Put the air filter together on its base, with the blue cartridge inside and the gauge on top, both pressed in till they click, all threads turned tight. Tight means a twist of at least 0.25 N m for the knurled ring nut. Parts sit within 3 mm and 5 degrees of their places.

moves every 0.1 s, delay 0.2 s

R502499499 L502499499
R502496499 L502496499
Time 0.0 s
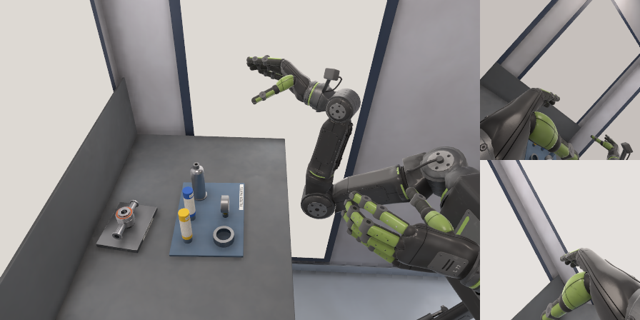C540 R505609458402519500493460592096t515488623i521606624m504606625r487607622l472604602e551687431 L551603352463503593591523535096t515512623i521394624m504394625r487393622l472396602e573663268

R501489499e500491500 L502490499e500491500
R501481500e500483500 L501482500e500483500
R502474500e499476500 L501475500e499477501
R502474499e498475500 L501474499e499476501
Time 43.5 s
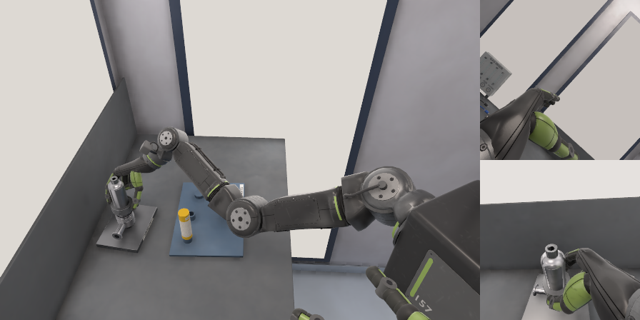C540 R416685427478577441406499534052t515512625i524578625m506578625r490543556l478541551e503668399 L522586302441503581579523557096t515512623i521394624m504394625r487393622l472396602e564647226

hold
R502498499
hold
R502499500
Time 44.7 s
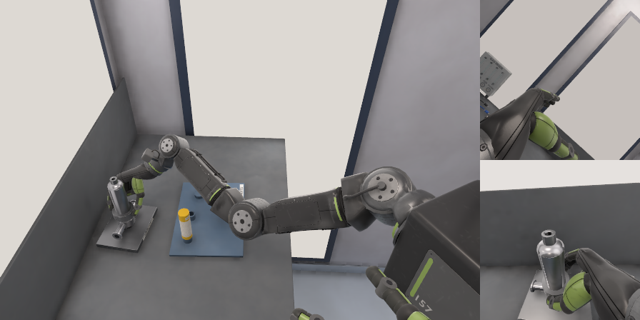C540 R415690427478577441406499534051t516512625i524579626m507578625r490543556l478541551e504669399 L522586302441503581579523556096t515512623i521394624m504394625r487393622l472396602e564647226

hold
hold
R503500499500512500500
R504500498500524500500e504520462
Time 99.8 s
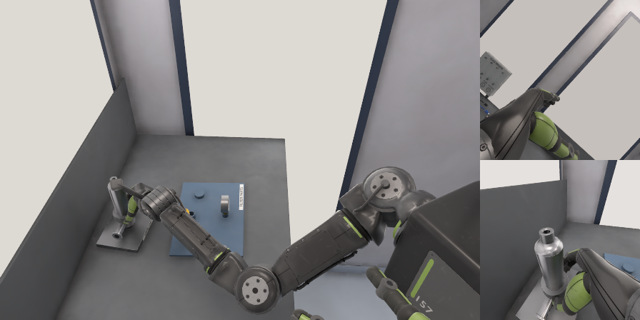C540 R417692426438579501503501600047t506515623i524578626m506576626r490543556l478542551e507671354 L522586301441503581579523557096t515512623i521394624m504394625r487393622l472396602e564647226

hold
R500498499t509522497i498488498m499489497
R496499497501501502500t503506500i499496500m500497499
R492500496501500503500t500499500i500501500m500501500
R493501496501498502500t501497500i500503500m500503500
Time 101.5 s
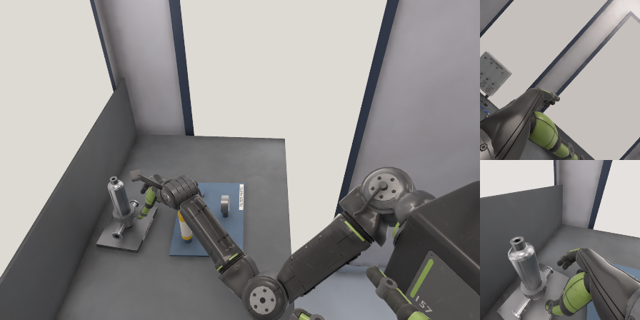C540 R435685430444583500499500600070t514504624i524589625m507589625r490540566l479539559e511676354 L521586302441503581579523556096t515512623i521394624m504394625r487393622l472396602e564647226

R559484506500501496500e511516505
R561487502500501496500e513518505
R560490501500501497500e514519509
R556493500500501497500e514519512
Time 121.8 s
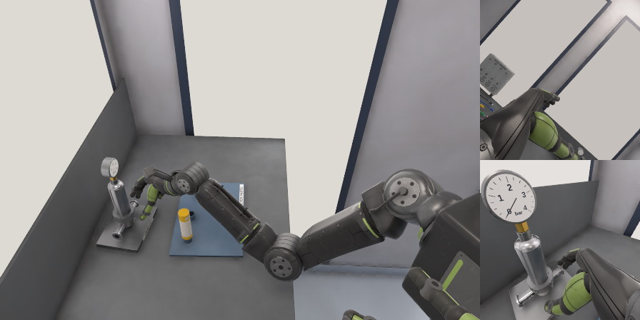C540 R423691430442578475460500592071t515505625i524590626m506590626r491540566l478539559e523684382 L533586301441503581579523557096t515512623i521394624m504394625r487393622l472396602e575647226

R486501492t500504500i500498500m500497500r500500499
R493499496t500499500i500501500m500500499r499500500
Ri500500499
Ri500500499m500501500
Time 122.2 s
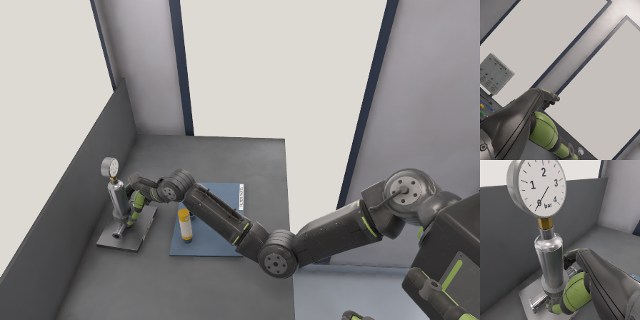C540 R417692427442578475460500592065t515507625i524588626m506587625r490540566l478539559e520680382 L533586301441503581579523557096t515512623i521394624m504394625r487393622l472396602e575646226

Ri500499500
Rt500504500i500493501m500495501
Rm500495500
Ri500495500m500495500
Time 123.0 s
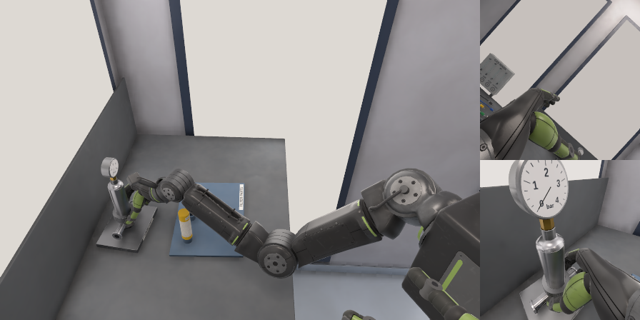C540 R417692427442578475461500592054t515511625i524581626m506580626r490540566l478539559e520680382 L533586301441503581579523556096t515512623i521394624m504394625r487393622l472396602e575646226

Ri500497500m500498500
Rt501515498i499491499m500492498r500500498l501500498
Rt502525495i499486498m500487496r500500497
Rt502528494i499485498m500485496l501501497
R502498499500505500500t502529494i499484498m500484496r500500497
R502498498500510500500r500500497l501500498
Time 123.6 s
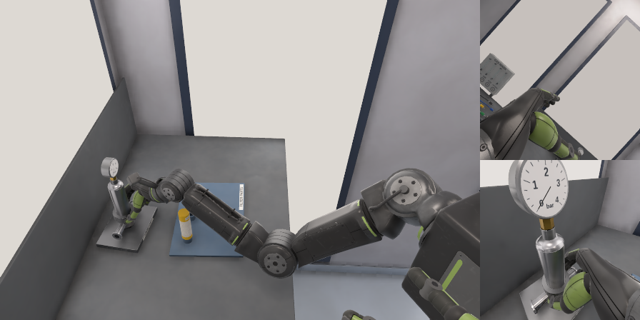C540 R417692427442578475460500592050t515514624i524580625m506579625r490540563l479540557e520680382 L533586301441503581579523556096t515512623i521394624m504394625r487393622l472396602e575646226

R502498498500512501500l500500498
R502498498500513501500t505529494r500500497l500500498
R502498498501511500500
R502498499501509500500t509528494i497483497m499482495r500501497l500501498
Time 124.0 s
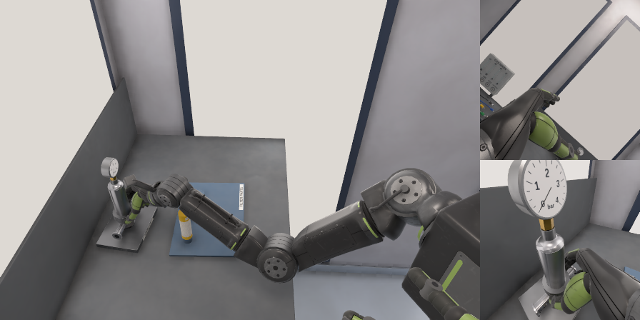C540 R417692426438577484475500597050t511515624i525580626m507580626r490540560l479540555e519680378 L533586301441503581579523557096t515512623i521394624m504394625r487393622l472396602e575646226

hold
R501499499t511528494r500501498l500501498
hold
Rt513528494m498482495r500501499l500501498
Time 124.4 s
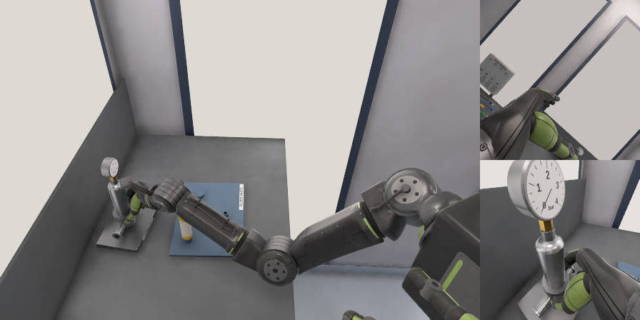C540 R417692426438577488481500598050t510515624i525580626m507580626r490541557l478541552e519679376 L533586301441503581579523556096t515512623i521394624m504394625r487393622l472396602e575646226

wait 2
Rt507515499i498491499m499491498
Rt499500500i501500500m501500500l500500501
Rt500498500i500502500m501502500
Rt500496500i500504500m501504500
Rt502490500i499510500m500510500r500499502l500500501
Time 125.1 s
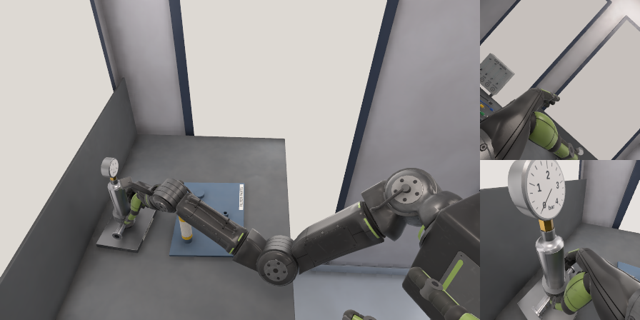C540 R417692426438577489482500598052t509513624i525581626m507581626r490542557l478542551e519679376 L533586301441503581579523556096t515512623i521394624m504394625r487393622l472396602e575647226

Rt504488500i499511499m499510499r500500504l501498504
Rt504493500i499506499m499506499r500499504
Ri499501499r500497504l501498505
R507497501t502501500i500498500r500499505l501499504
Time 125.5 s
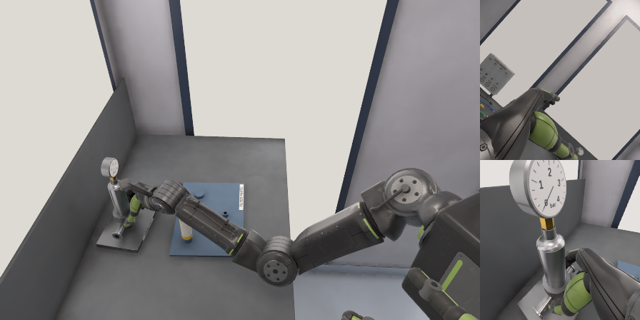C540 R417692426438577489483500599073t512503624i524591625m507591626r490542559l478541554e519679376 L533586301441503581579523557096t515512623i521394624m504394625r487393622l472396602e575646226

R515497502500501500500l501499503
R524495505r500501503l500500502
R532492508l500500501
R534485515
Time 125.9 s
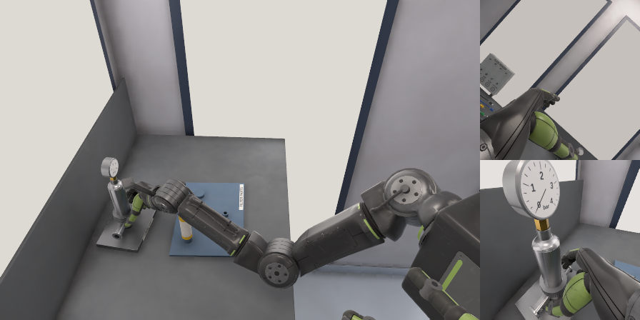C540 R421692427438578490484500599073t515503624i524590625m506591625r490540565l479539559e522682374 L533586301441503581579523556096t515512623i521394624m504394625r487393622l472396602e575646226

R530478522
R524473526
R519471527
R515474525
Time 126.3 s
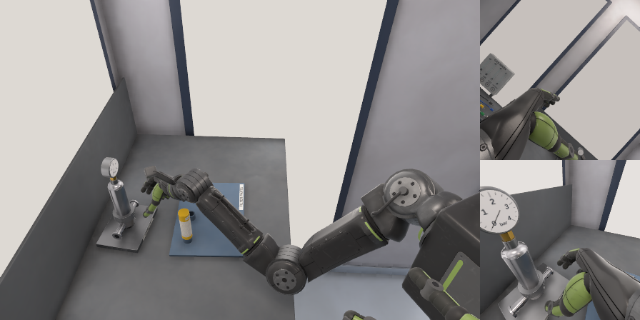C540 R434685434437577490484500599072t515503624i524590625m506591625r490540566l479539559e524685377 L533586301441503581579523556096t515512623i521394624m504394625r487393622l472396602e575646226

R512479519
R508486511
R505493504
hold
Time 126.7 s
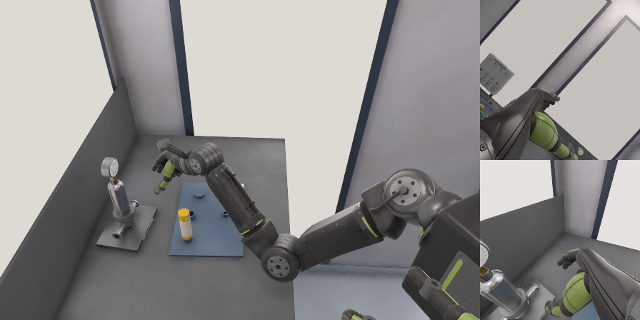C540 R440675444437577490484500599072t515503624i524590625m506591625r490540566l479539559e522682382 L533586301441503581579523556096t515512623i521394624m504394625r487393622l472396602e575647226

hold
R501499500
hold
hold
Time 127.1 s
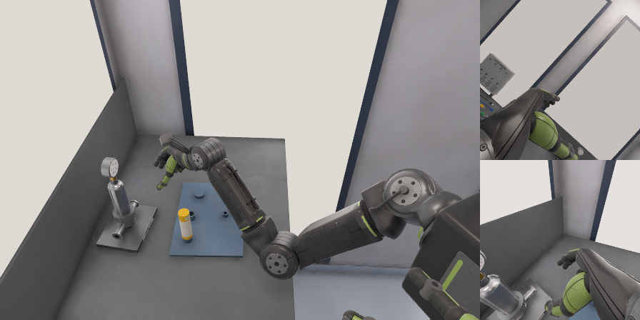C540 R440675444438577490484500599072t515503624i524590625m506591625r490540566l479539559e522682382 L533586301441503581579523556096t515512623i521394624m504394625r487393622l472396602e575647226

hold
hold
hold
hold
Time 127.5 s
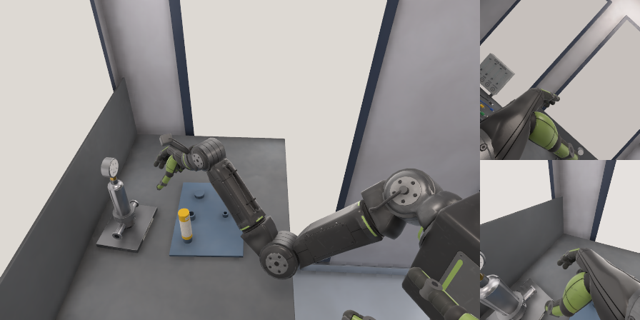C540 R440675445438577490484500599072t515503624i524590625m506591625r490540566l479539559e522682382 L533586301441503581579523556096t515512623i521394624m504394625r487393622l472396602e575647226

hold
hold
hold
hold
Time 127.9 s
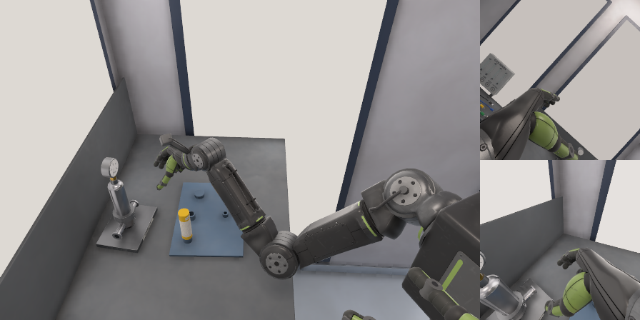C540 R440675445438577490484500599072t515503624i524590625m506591625r490540566l479539559e522682382 L533586301441503581579523556096t515512623i521394624m504394625r487393622l472396602e575647226

done
